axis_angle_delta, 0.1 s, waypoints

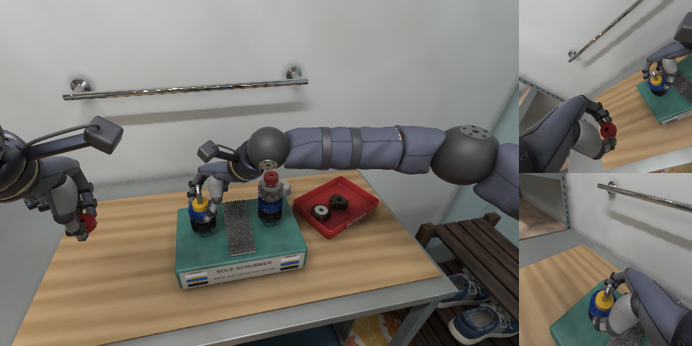R 582 260 159, -13 41 -90, 96 30 0, 48, tips 15 15 124, 24 78 125, 6 79 125, -10 42 56, -22 42 51. L 467 430 284, 1 0 -100, -100 -6 -1, 25, tips 16 -26 124, 24 -66 126, 6 -66 125, -10 -43 56, -22 -42 51. Base. Camera 131 268 576, 77 -23 -60, -29 -96 0

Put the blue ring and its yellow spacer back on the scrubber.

right position: 0.1 0.0 0.0; rotation: 0.48 -0.12 -0.87 0.4; gripper: 5.2; thumb: 0.0 -0.3 0.0; index: 0.0 0.3 0.0; middle: 0.0 0.3 0.0; ring: 0.0 -0.1 0.1; little: 0.0 0.0 0.0
left position: 0.1 0.0 0.0; rotation: 0.09 0.00 1.00 0.7; gripper: 1.0; thumb: 0.2 -1.4 -0.3; index: -0.1 0.8 -0.2; middle: 0.0 0.5 -0.1; ring: 0.1 0.1 0.0; little: 0.0 0.0 0.0
base: 0.0 0.0 0.0
